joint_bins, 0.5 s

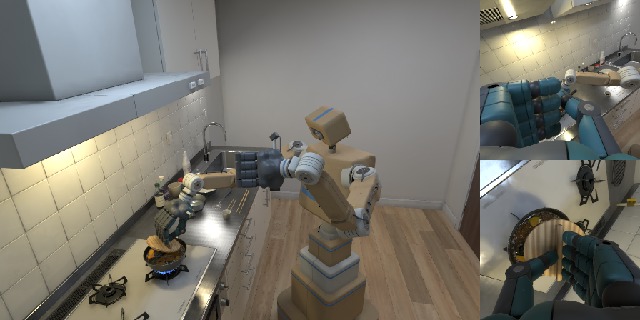R joints 84 13 27 15 -69 5, 894 -140 182, 61 7 -79, 79 8 61, 7, tips 0 -17 179, 43 15 183, 14 15 183, -14 15 183, -43 15 183. L joints 76 46 71 -78 84 -133, 660 161 553, 35 -91 -21, -92 -29 -25, 0, tips 0 -1 180, 43 -9 145, 14 -9 145, -14 -9 145, -43 -9 145. Torso joints 455. Camera 1135 995 971, -46 -81 -37, -86 51 -6

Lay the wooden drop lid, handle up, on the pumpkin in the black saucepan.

125 125 120 126 138 127 0 128 128 128 128 128 128 128 128 128 128 128 128 128 128 128 128 128 128 128 128 128 0 128 128 128 128 128 128 128 128 128 128 128 128 128 128 128 128
